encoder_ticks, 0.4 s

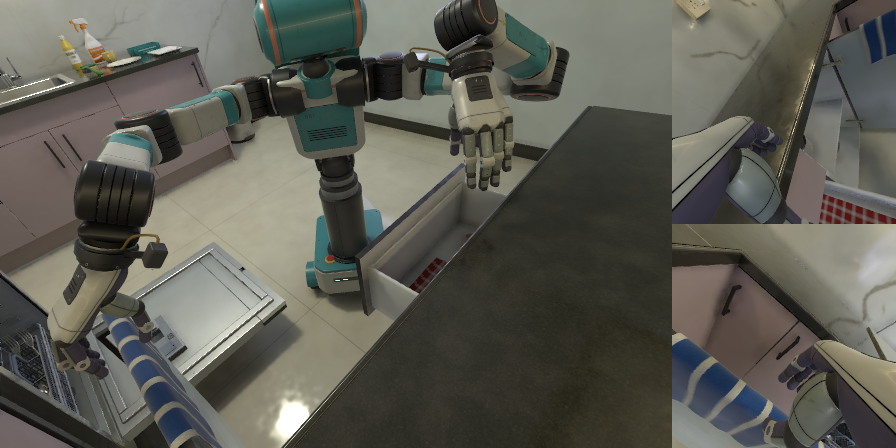R joints 116 27 -90 54 -121 85 -110, 803 -274 834, 1 0 -100, 71 -70 0, 46, tips 15 17 122, 21 78 123, 4 78 123, -12 79 120, -28 80 106. L joints 104 63 -55 119 74 -97 49, 557 254 905, 0 0 -100, -100 0 0, 93, tips 15 10 122, 21 -103 119, 4 -105 123, -13 -106 119, -28 -102 98. Torso joints 138. Camera 1045 78 1208, -77 -9 -63, 1 99 -15
3368,2357,1021,2660,673,3016,801,46,15,17,122,21,78,123,4,78,123,-12,79,120,-28,80,106,3227,2761,1426,3397,2889,947,2611,93,15,10,122,21,-103,119,4,-105,123,-13,-106,119,-28,-102,98,138

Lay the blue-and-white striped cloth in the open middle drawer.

3340,2364,1013,2673,662,2991,823,35,15,23,122,21,72,123,4,72,123,-12,71,120,-28,65,108,3227,2761,1426,3398,2889,947,2611,93,15,10,122,21,-103,119,4,-105,123,-13,-106,119,-28,-102,98,138
